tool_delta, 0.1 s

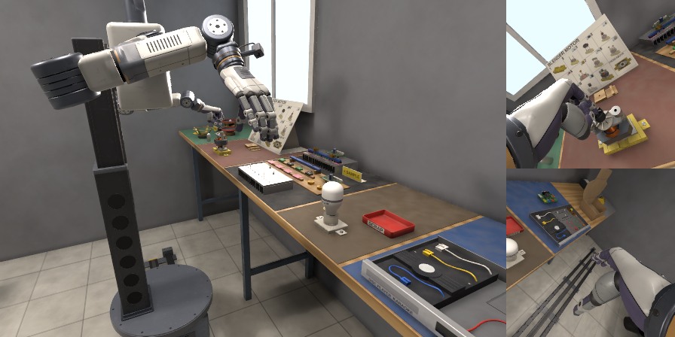R 1 126 643, 0 100 0, 63 0 -78, 96, tips 15 -12 123, 21 106 124, 4 106 125, -13 107 122, -28 104 102. L -188 285 1614, 31 95 8, -86 31 -40, 0, tips 21 -44 80, 20 -41 122, 6 -44 75, -10 -40 66, -22 -39 60. Camera 1237, -1 31 95, 100 3 0

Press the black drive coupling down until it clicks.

R501500500t500500500 L500506509498500500500t500500500i500508496m500500501r500500500l500500500
